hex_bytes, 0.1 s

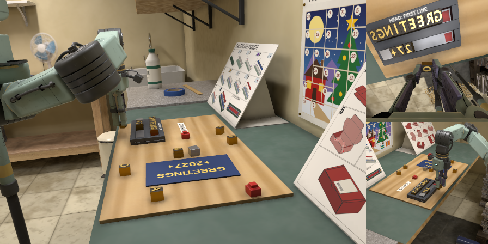R -216 247 928, 0 100 0, -12 1 -99, 25. Camera 1177, -2 28 96, 100 7 0

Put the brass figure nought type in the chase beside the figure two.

83D7EF7EC8017FF661D2C
